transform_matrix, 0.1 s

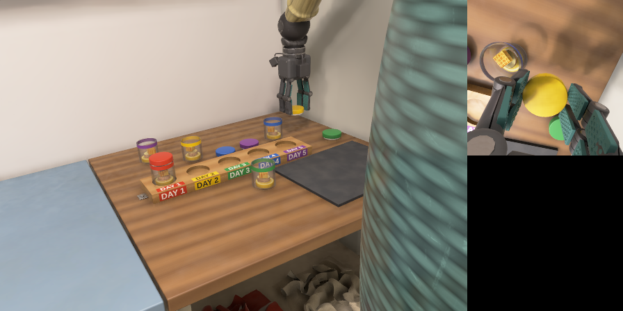R 840 -507 93, 1 0 -100, -14 -99 0, 52. Base. Camera 16 326 447, 74 -54 -40, -61 -79 -8
matrix: 0.990 -0.143 0.010 0.840 -0.143 -0.990 -0.002 -0.507 0.010 0.000 -1.000 0.093; gripper: 0.052
base: 0.000 0.000 0.000

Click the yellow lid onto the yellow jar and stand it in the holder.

matrix: 0.990 -0.143 0.007 0.853 -0.143 -0.990 -0.002 -0.458 0.007 0.001 -1.000 0.102; gripper: 0.042
